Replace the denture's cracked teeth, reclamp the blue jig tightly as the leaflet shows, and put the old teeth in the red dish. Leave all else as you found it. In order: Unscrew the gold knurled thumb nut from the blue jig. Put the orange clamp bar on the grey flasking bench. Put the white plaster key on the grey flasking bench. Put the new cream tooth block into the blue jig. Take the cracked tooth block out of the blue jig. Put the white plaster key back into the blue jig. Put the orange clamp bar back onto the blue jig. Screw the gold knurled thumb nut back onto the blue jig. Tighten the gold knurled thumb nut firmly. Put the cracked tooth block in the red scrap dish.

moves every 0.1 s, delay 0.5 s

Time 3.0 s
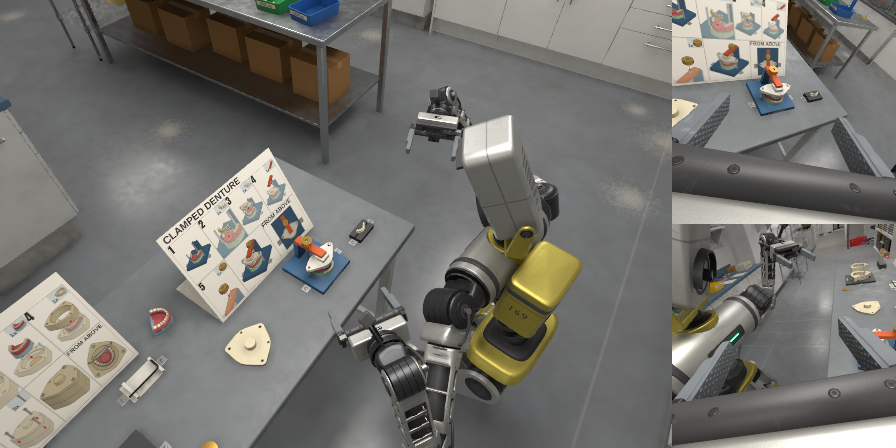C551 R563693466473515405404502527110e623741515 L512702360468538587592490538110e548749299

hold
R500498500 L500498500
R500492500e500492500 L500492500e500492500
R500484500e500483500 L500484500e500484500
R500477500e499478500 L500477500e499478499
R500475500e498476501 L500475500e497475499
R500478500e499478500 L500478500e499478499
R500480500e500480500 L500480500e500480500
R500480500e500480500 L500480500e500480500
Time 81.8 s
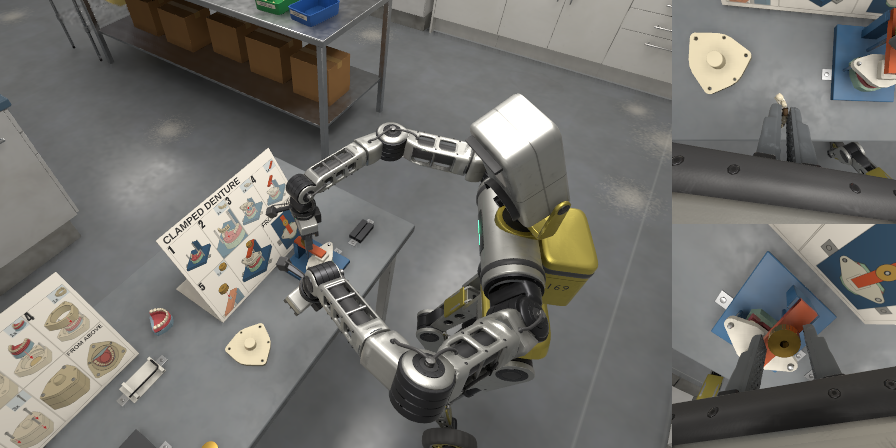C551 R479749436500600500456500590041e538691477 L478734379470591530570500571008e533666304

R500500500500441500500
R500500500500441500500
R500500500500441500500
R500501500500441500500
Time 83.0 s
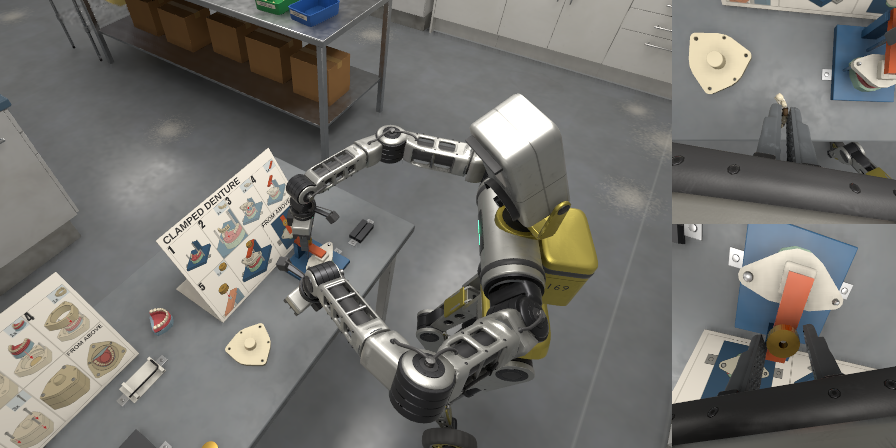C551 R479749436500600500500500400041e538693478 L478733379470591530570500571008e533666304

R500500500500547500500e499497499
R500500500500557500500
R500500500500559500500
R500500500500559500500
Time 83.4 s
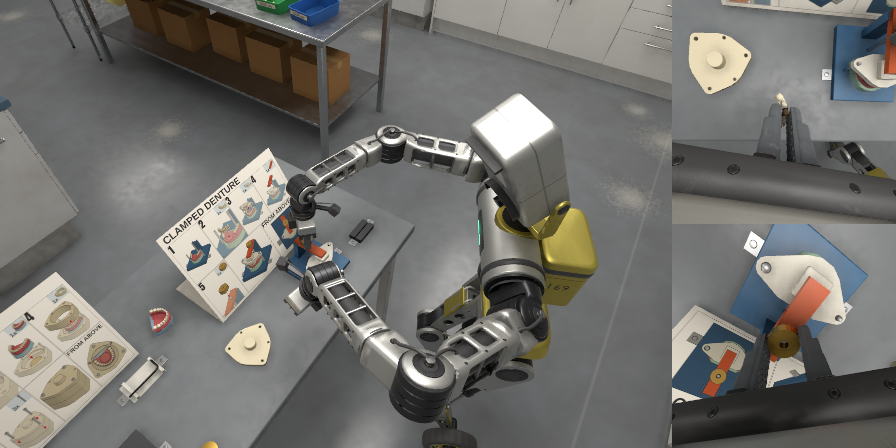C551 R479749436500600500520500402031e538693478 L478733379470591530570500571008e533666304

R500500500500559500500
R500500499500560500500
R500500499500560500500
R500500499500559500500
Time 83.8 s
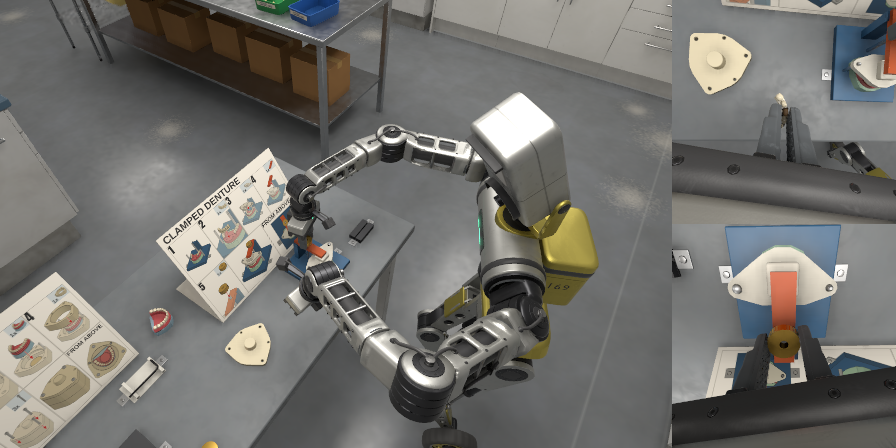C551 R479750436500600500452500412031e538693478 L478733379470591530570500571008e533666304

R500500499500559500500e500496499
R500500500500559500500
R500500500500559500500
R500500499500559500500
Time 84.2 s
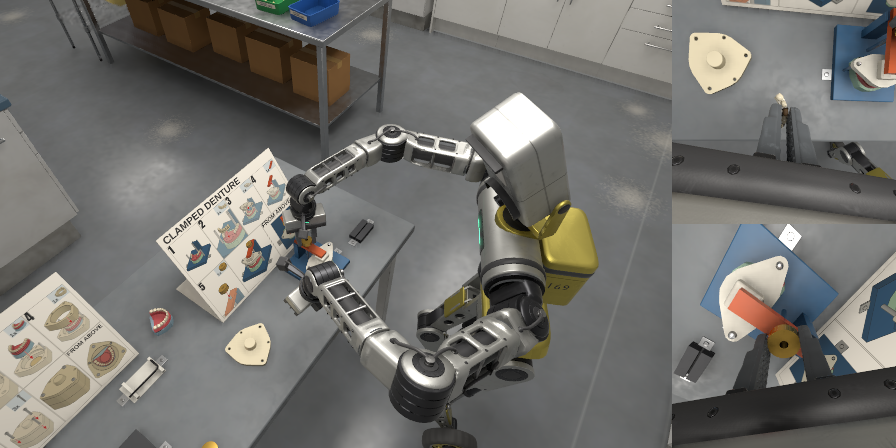C551 R479750436500600500401500483031e538692478 L478733379470591530570500571008e533666304

R500500499500559500500
R500500499500559500500
R500500500500559500500
R500500500500559500500
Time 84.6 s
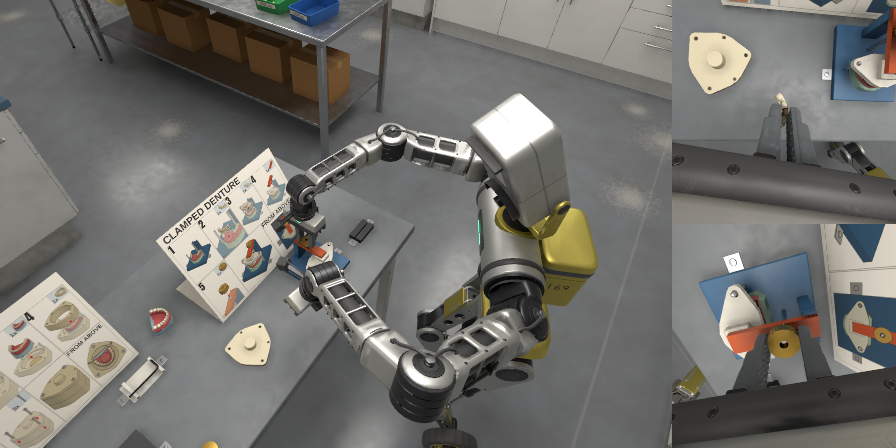C551 R479750436500600500425500567031e538691477 L478734379470591530570500571008e533666304

R500500500500559500500
R500500500500559500500e500494499
R500500500500559500500
R500500500500559500500
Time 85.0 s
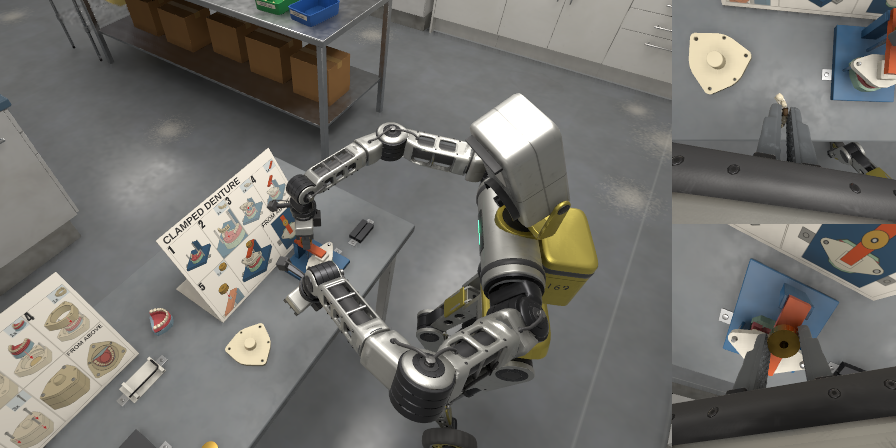C551 R479750436500600500506500600031e538691477 L478733379470591530570500571008e533666304

R500500500500559500500
R500500500500559500500
R500500500500555500500
R500500500500535500500
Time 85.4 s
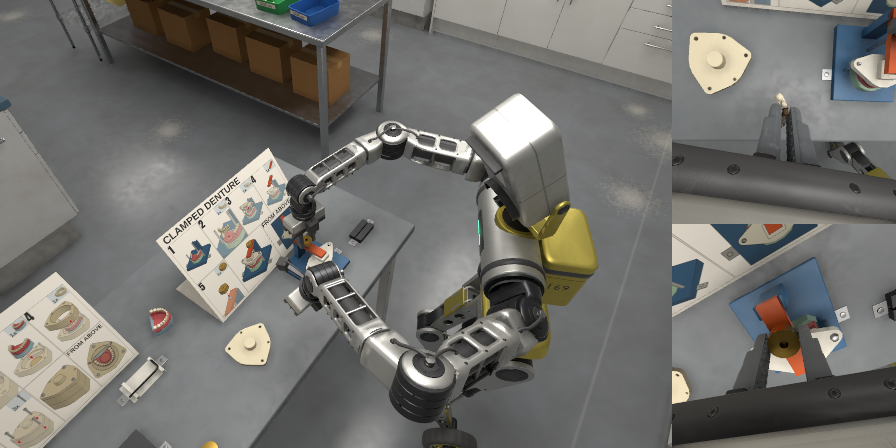C551 R479750436500600500581500558031e538690477 L478734379470591530570500571008e533666304

hold
R500500500500502500500
hold
R500500500500496500510
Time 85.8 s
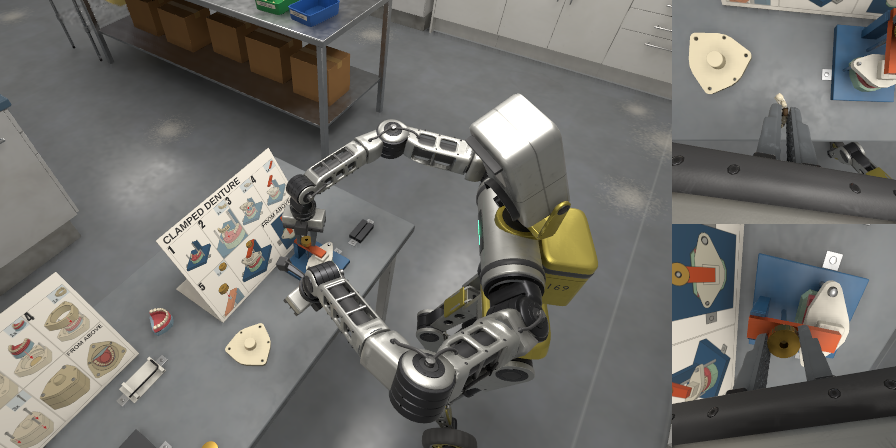C551 R479750436500600500596500473031e538688477 L478733379470591530570500571008e533666304

R500500500500475500500
R500500500500453500500
R500500500500443500500
R500501500500441500500
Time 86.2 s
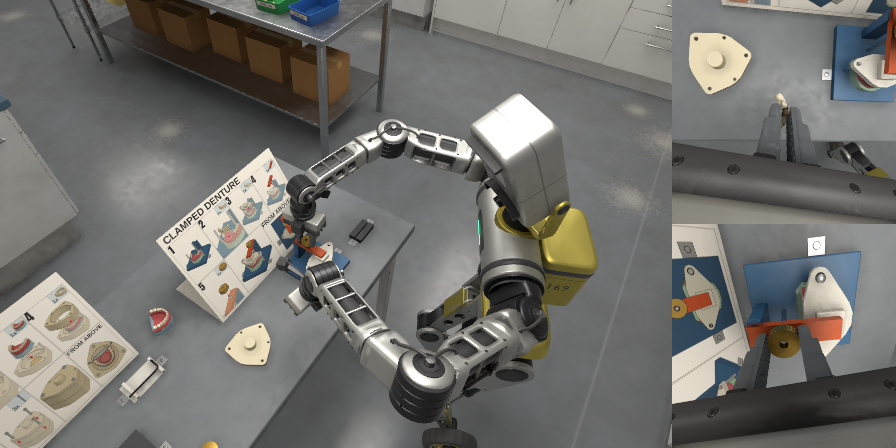C551 R479750436500600500589500454031e538688477 L478733379470591530570500571008e533666304

R500501500500441500500
R500500500500441500500
R500499500500441500500
R500500500500441500500
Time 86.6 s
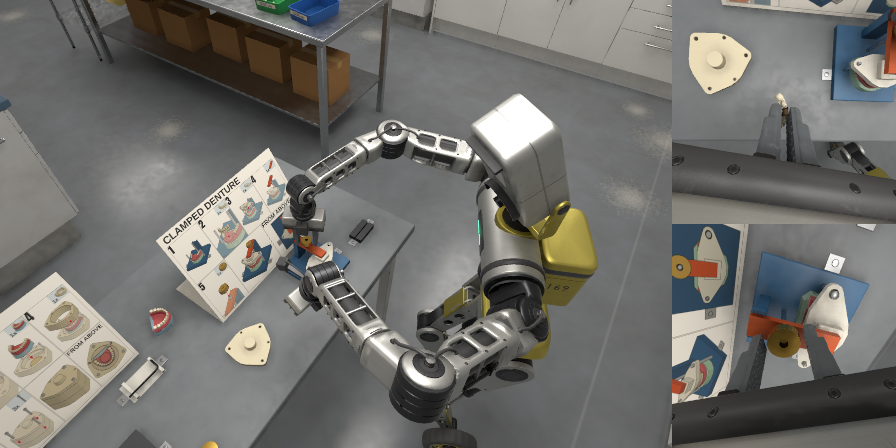C551 R479750436500600500600500500041e538689477 L478733379470591530570500571008e533666304

R500500500500441500500
R500500500500441500500
R500500500500441500500
R500500500499441500500
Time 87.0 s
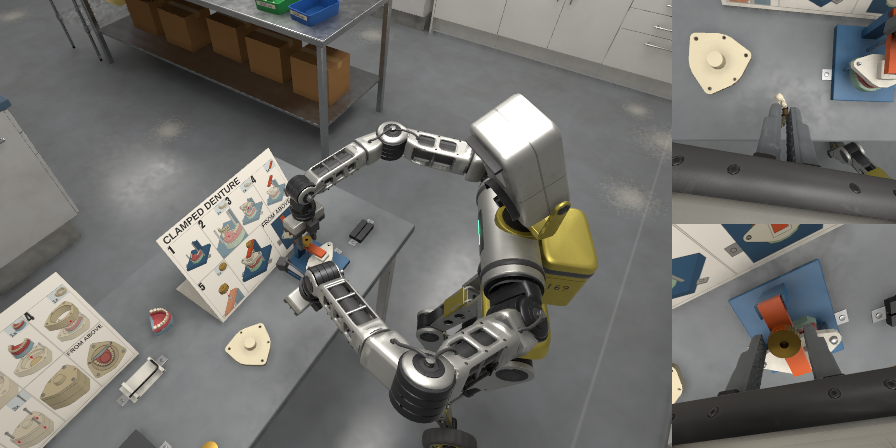C551 R479750436500600500562500578041e538690477 L478733379470591530570500571008e533666304

R500500500499441500500
R500500500500441500500
R500500500500441500500
R500500500500441500500
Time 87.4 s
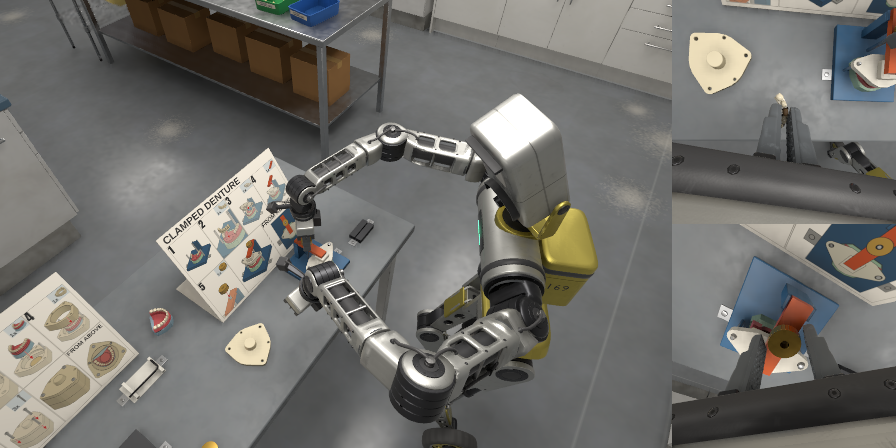C551 R479750436500600500477500597041e537691477 L478733379470591530570500571008e533666304

R500500500500441500500
R500500500500441500500
R500500500500441500500
R500500500500441500500
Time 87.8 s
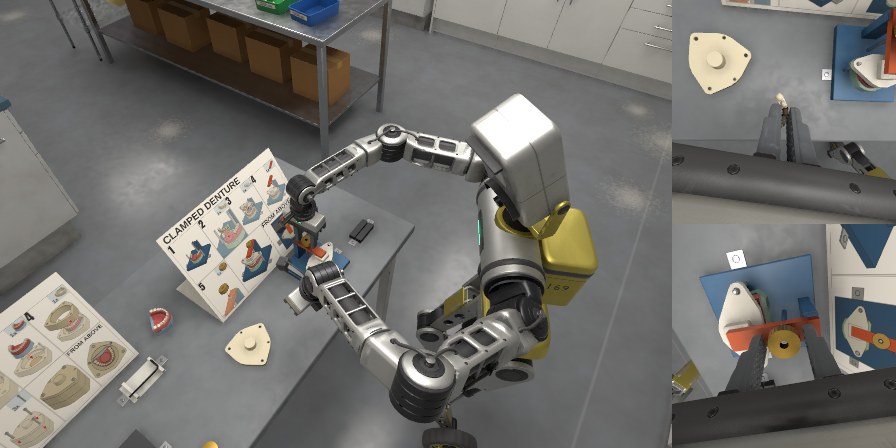C551 R479750436500600500410500543041e538692477 L478733379470591530570500571008e533666304

R500500500500441500500
R500501500500441500500
R500501500500441500500
R500500500500445500460
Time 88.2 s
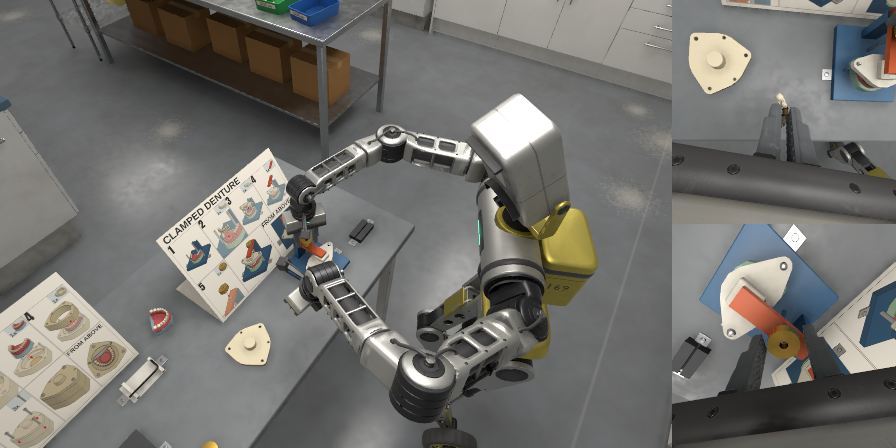C551 R479750436500600500410500456041e537693477 L478733379470591530570500571008e533666304

R500499500500466500500
R500500500500488500500
hold
R500500500500504500500
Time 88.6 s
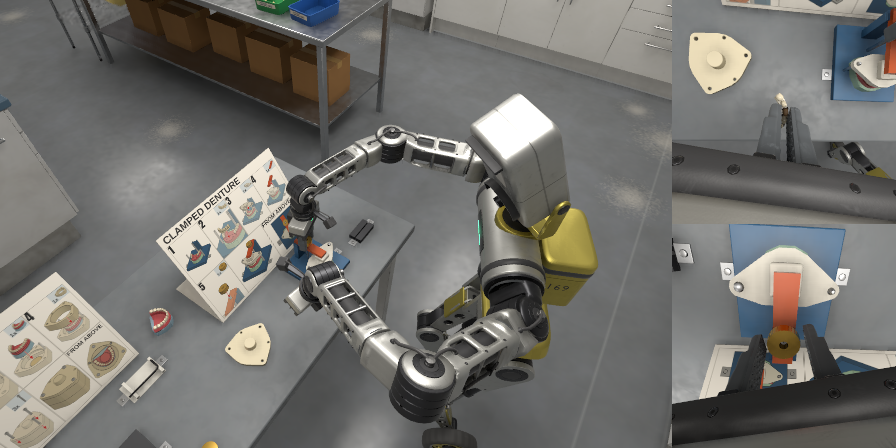C551 R479750436500600500479500402041e538693478 L478733379470591530570500571008e533666304

R500500500500525500500
R500500500500548500500
R500500500500557500500e500494499
R500500500500559500500
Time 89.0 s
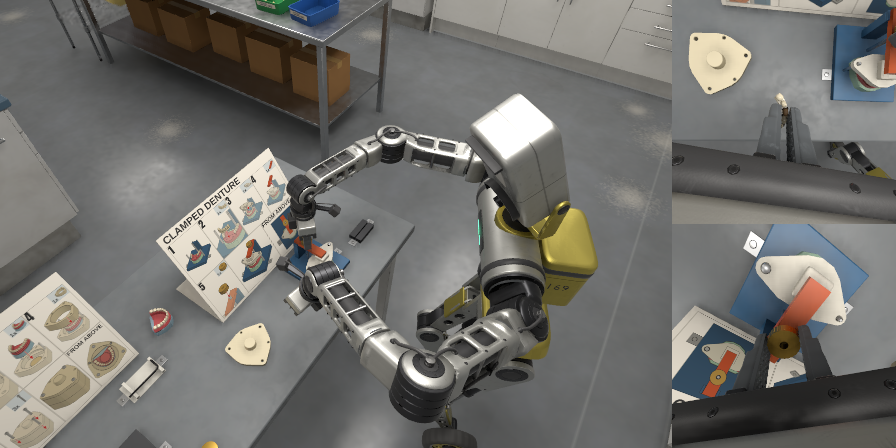C551 R479750436500600500520500402031e538694478 L478733379470591530570500571008e533666304

R500500500500559500500
R500500500500559500500
R500500500500559500500
R500500500500559500500
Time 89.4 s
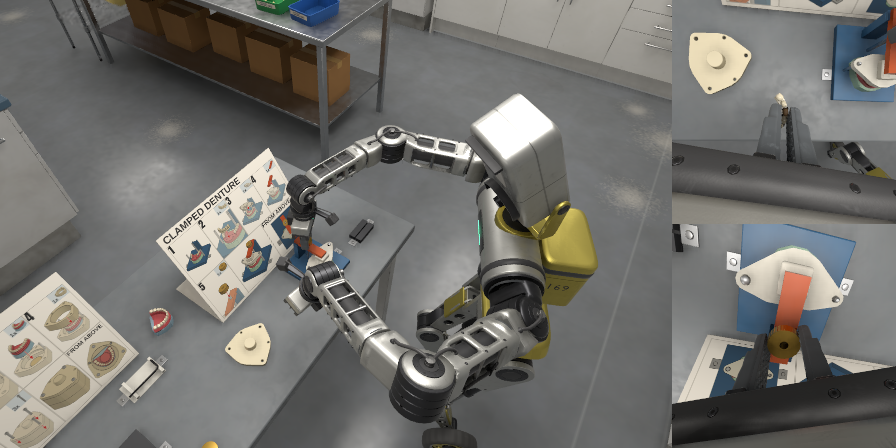C551 R479750436500600500472500404031e538693478 L478734379470591530570500571008e533666304

R500500500500559500500
R500500500500559500500
R500500500500559500500
R500500500500559500500
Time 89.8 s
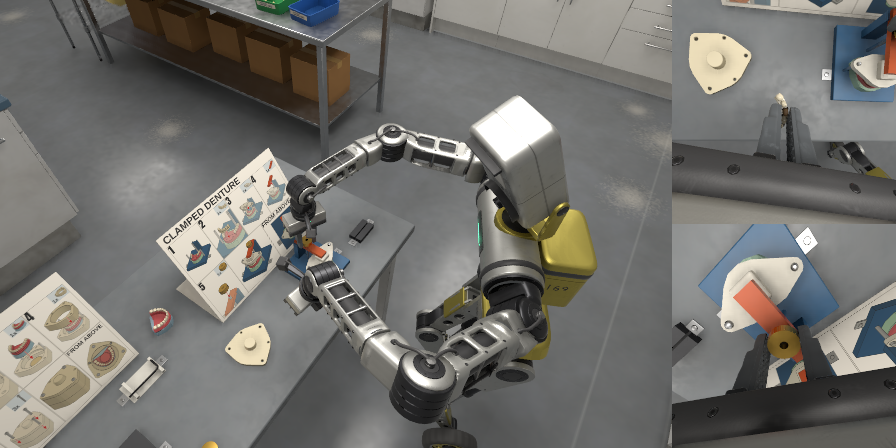C551 R479750436500600500408500462031e538692477 L478733379470591530570500571008e534667304

R500500500500559500500
R500500500500560500500
R500500500500560500500
R500500500500559500500
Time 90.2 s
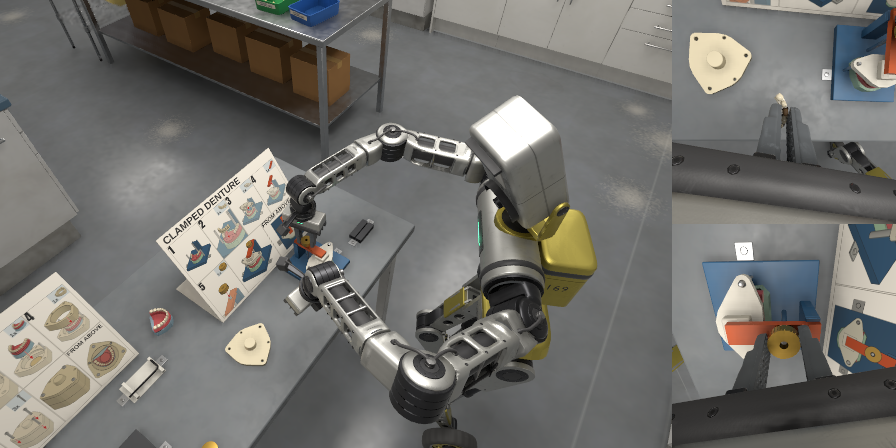C551 R479750436500600500412500548031e538691477 L478733379470591530570500571008e534667304

R500500500500559500500
R500500500500559500500
R500500500500559500500
R500500500500559500500
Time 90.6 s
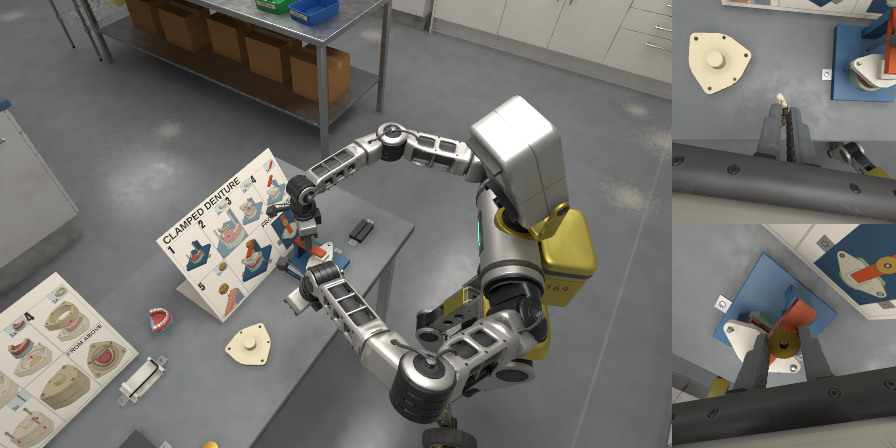C551 R479750436500600500484500599031e538691477 L478733379470591530570500571008e534667304

R500500500500559500500
R500500500500559500500
R500500500500559500500
R500500500500555500500
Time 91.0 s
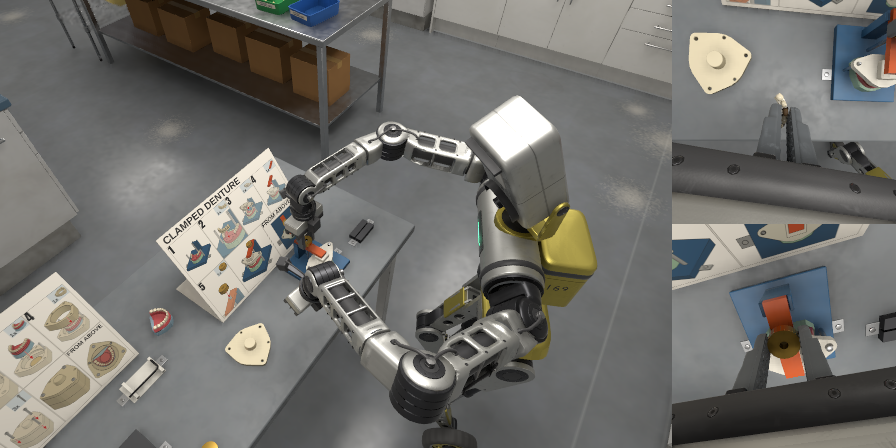C551 R479750436500600500567500574031e538690477 L478734379470591530570500571008e534667304

R500500500500534500500
R500500500500512500500
hold
hold
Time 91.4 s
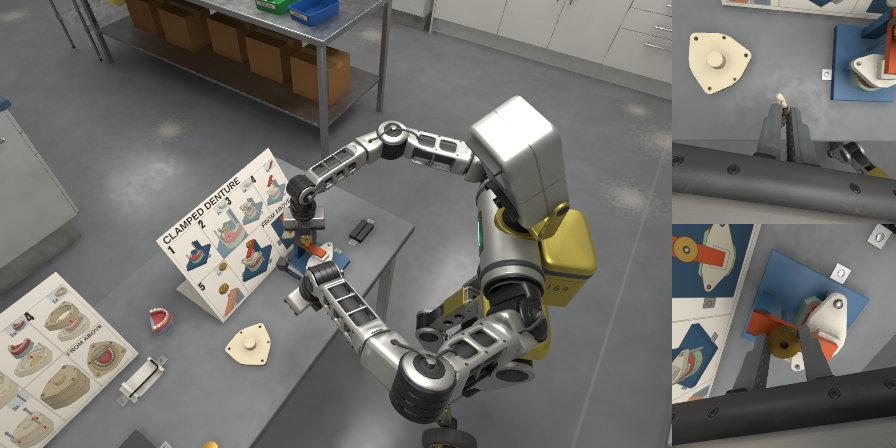C551 R479750436500600500600500494031e538689477 L478733379470591530570500571008e534667304

R500500500500475500510
R500500500500450500500
R500500500500442500500
R500500500500441500500
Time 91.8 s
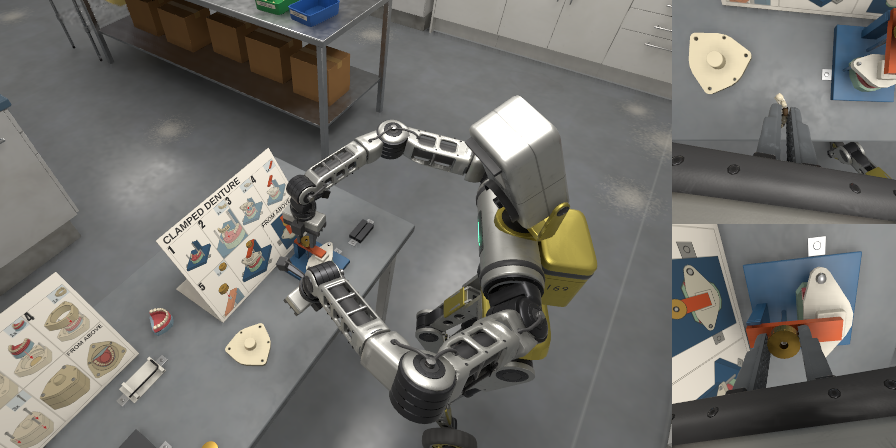C551 R479750436500600500589500454031e538689477 L478733379470591530570500571008e534667304

R500500500500441500500
R500500500500441500500
R500500500500441500500
R500500500500441500500
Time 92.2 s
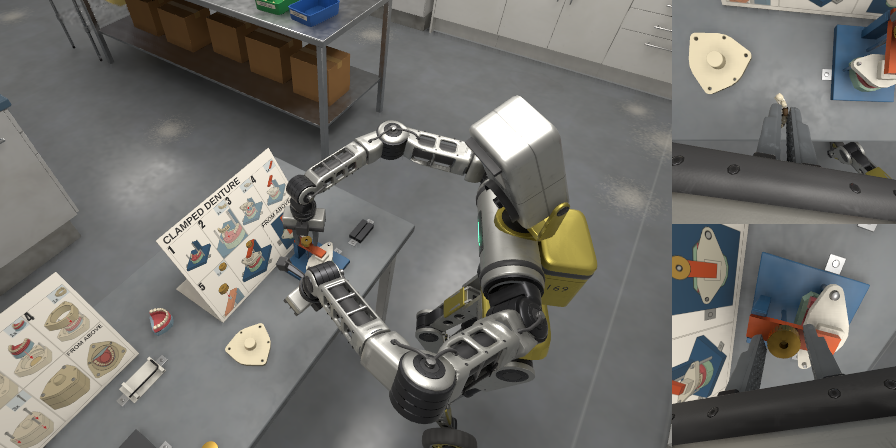C551 R479750436500600500600500500041e538689477 L478733379470591530570500571008e534667304

R500500499500441500500e501497500
R500500499500441500500
R500500500500441500500
R500501501500441500500
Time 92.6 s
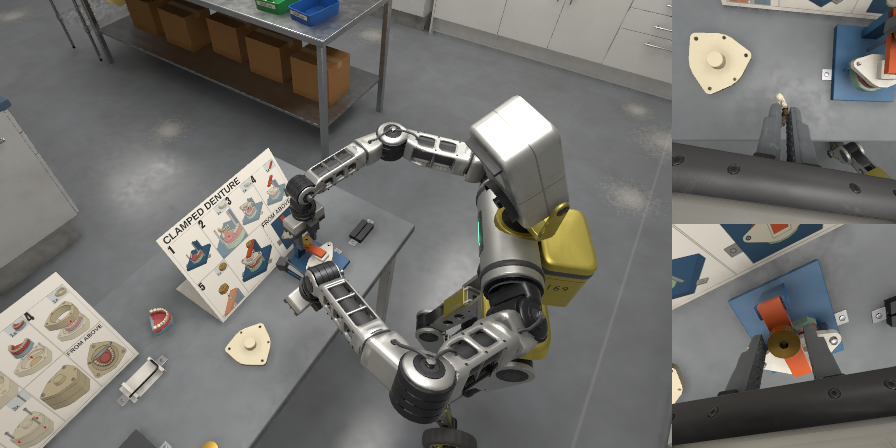C551 R479750436500600500562500578041e538691477 L478733379470591530570500571008e534667304

R500500501500441500500
R500500500499441500500
R500500499499441500500
R500500500500441500500
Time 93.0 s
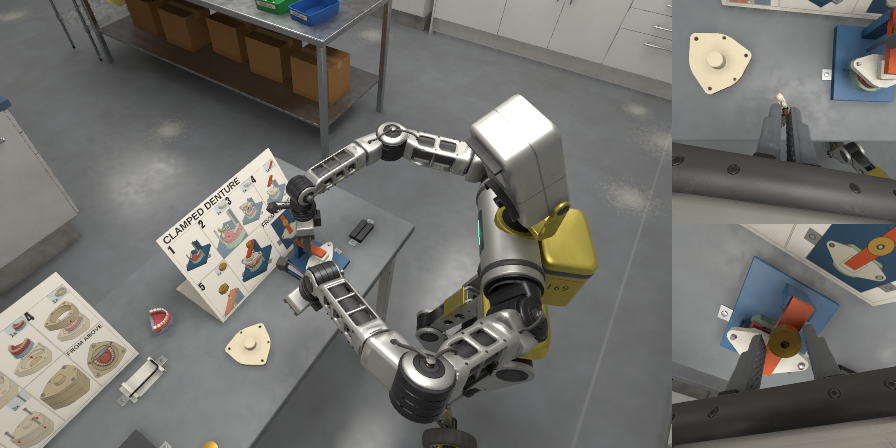C551 R479750436500600500477500597041e537690477 L478733379470591530570500571008e534667304

R500500500500441500500
R500500500500441500500
R500500500500441500500
R500500500500441500500
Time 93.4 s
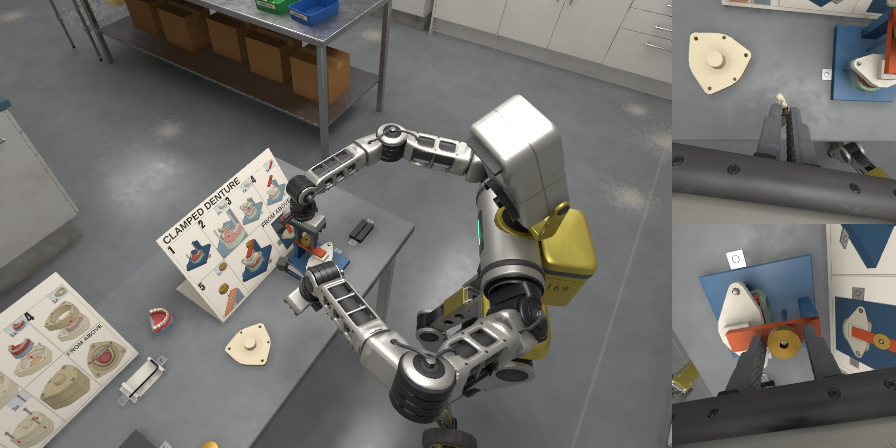C551 R479750436500600500410500543041e538692477 L478734379470591530570500571008e534667304

R500500500500441500500
R500500500500441500500
R500500500500441500500
R500500500500445500460
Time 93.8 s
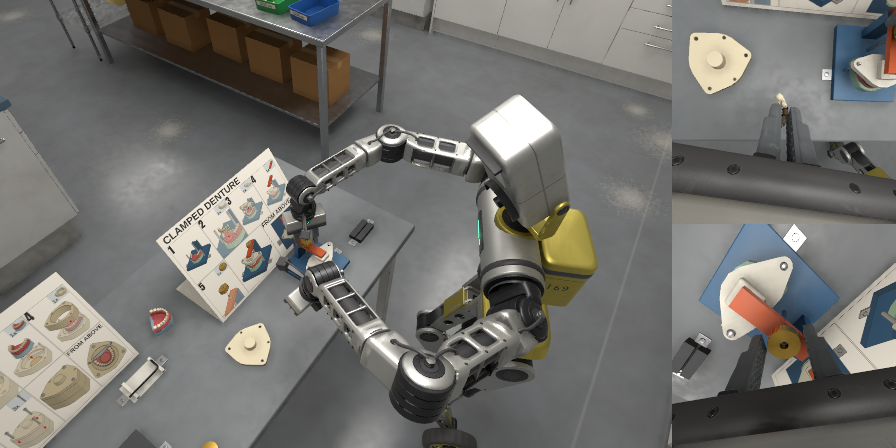C551 R479750436500600500410500456041e538692477 L478733379470591530570500571008e534667304

R500500500500466500500
R500500500500488500500
hold
hold
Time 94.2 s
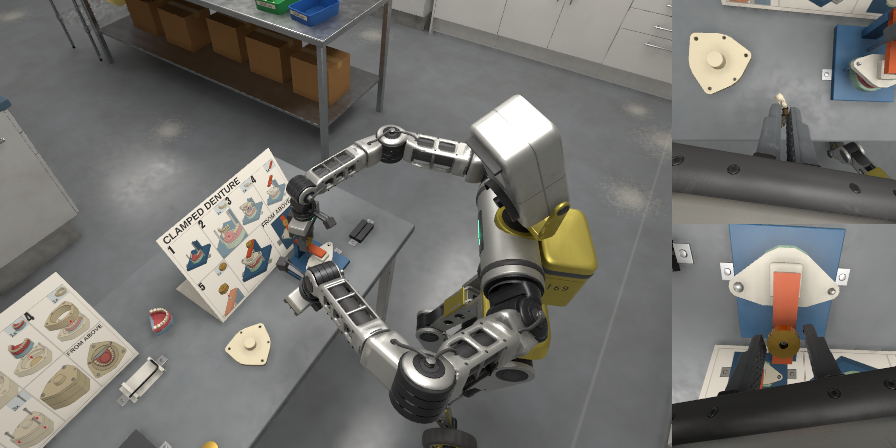C551 R479750436500600500478500402041e538693478 L478733379470591530570500571008e534667304

hold
R500500500500505500500
R500500500500525500500
R500500500500547500500
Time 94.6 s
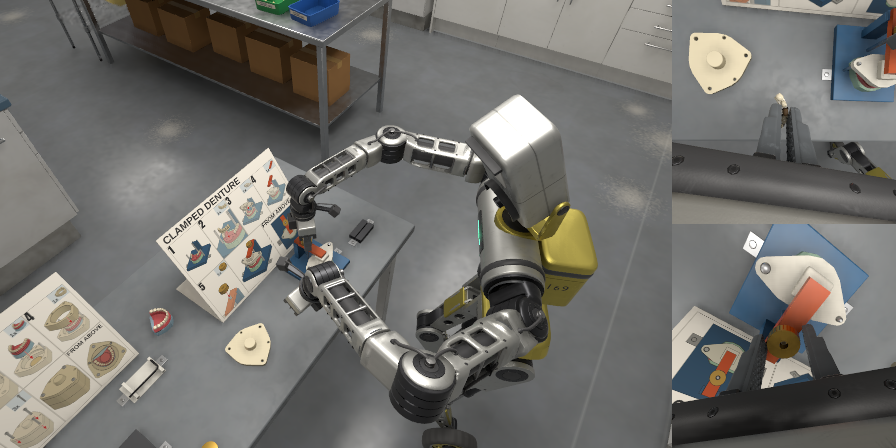C551 R479750436500600500520500402030e538693478 L478733379470591530570500571008e534667304

R500500500500557500500
R500500500500559500500
R500500500500559500500e499497499
R500500500500559500500
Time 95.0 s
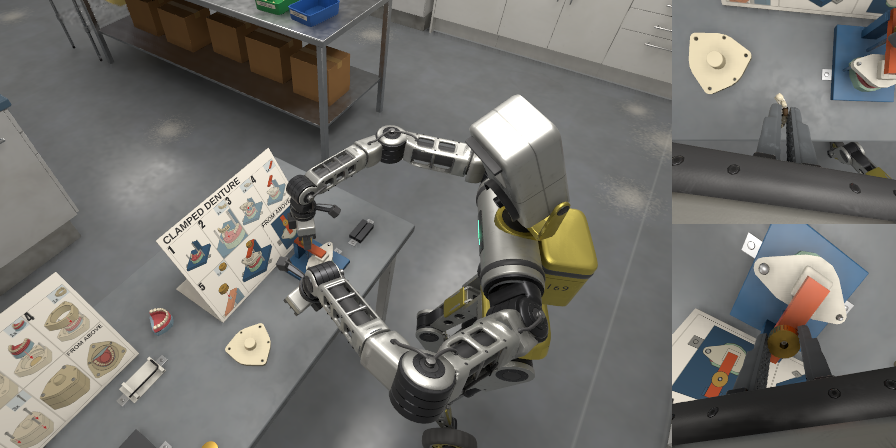C551 R479750436500600500512500401030e538693478 L478733379470591530570500571008e534667304

R500500500500559500500
R500500500500559500500
R500500500500559500500
R500500500500559500500
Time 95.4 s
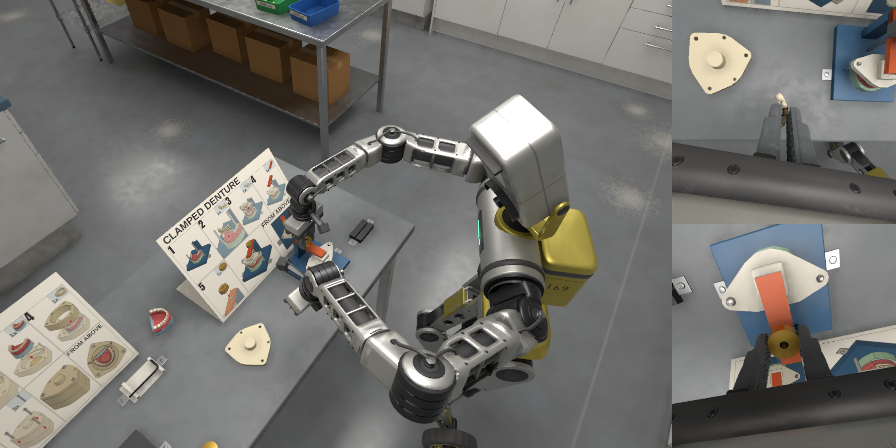C551 R479750436500600500433500425030e538693478 L478733379470591530570500571008e534667304

R500500500500559500500
R500500500500559500500e500494499
R500500500500560500500
R500500500500560500500
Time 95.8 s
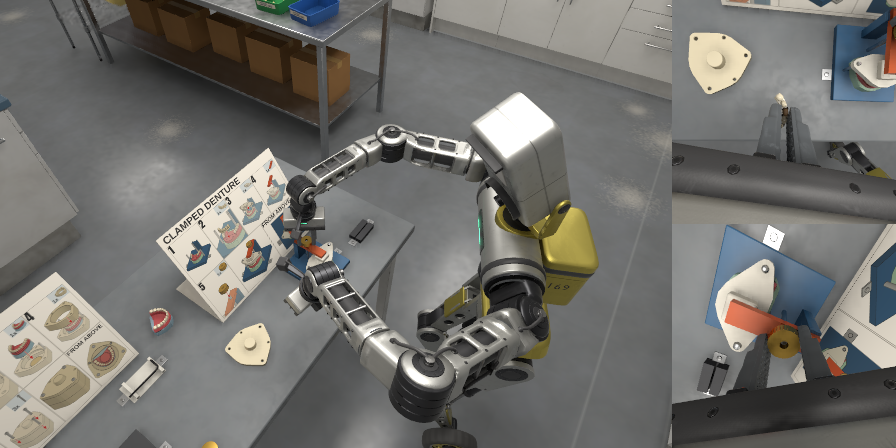C551 R479750436500600500400500506030e538693478 L478734379470591530570500571008e533666304

R500500500500559500500
R500500500500559500500
R500500500500559500500
R500500500500559500500
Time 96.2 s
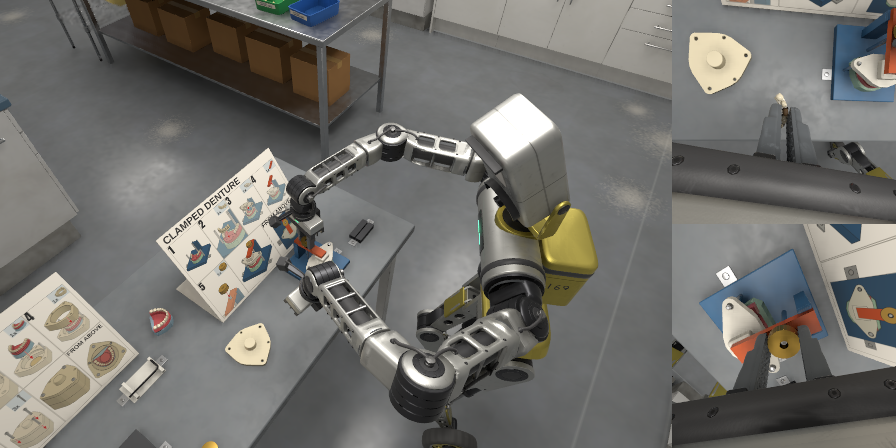C551 R479750436500600500442500582030e538691477 L478734379470591530570500571008e533666304

R500500500500559500500
R500500500500559500500
R500500500500559500500
R500500500500559500500
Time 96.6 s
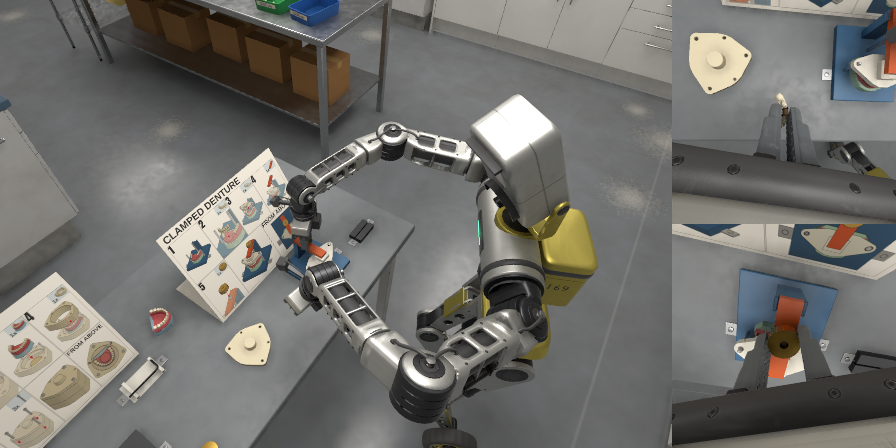C551 R479750436500600500528500596030e538690477 L478733379470591530570500571008e534667304

R500500500500559500500
R500500500500555500500
R500500500500534500500
R500500500500512500500
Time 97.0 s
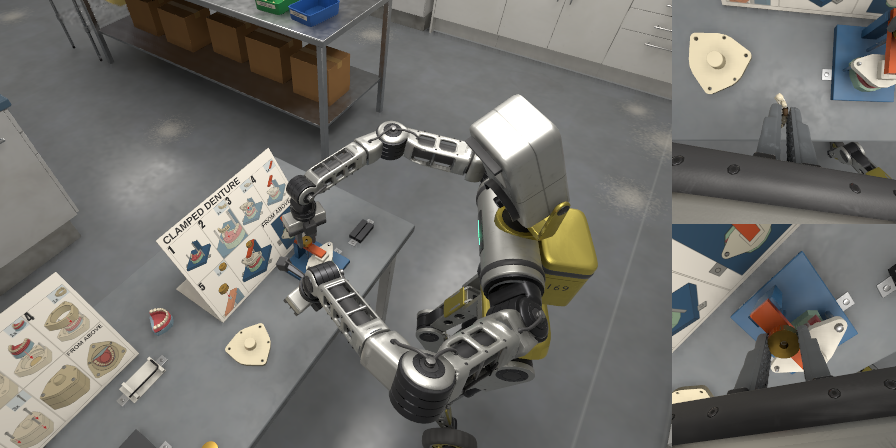C551 R479750436500600500593500538029e538690477 L478733379470591530570500571008e534667304

hold
hold
R500500500500475500512
R500500500500450500500
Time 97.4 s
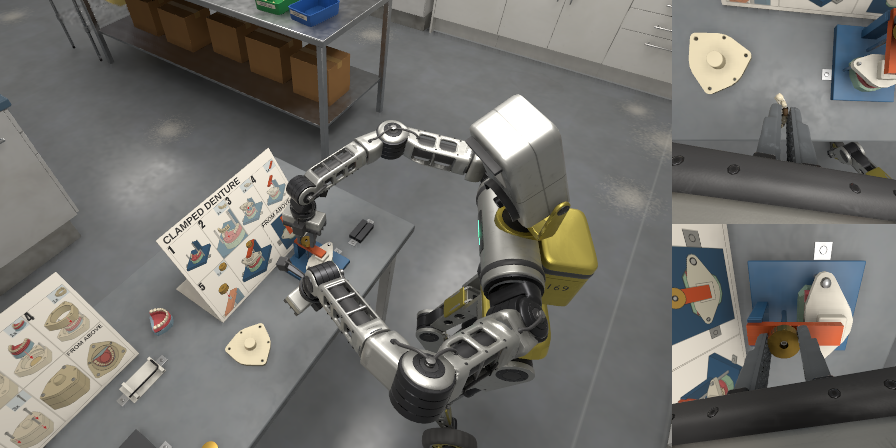C551 R479750436500600500591500458029e538689477 L478733379470591530570500571008e534667304

R500500500500442500500
R500501500500441500500
R500501500500441500500
R500500500500441500500
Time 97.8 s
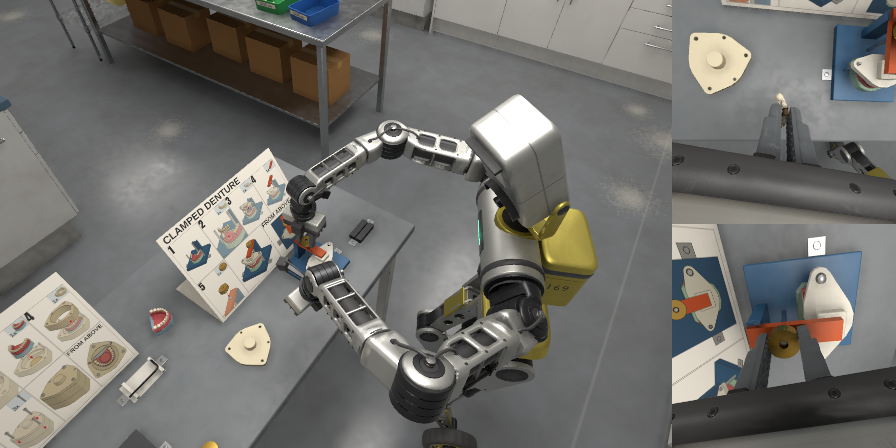C551 R479750436500600500591500458029e538689477 L478733379470591530570500571008e534667304

R500499500500441500500
R500500500500441500500
R500500500500441500500
R500500500500441500500
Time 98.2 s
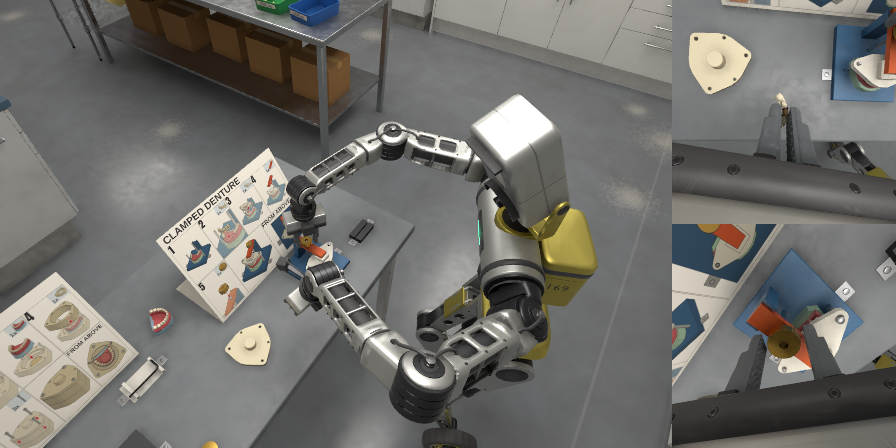C551 R479751436500600500590500544041e538690477 L478733379470591530570500571008e534667304

R500500500500441500500
R500500500500441500500
R500500500500441500500
R500500500500441500500
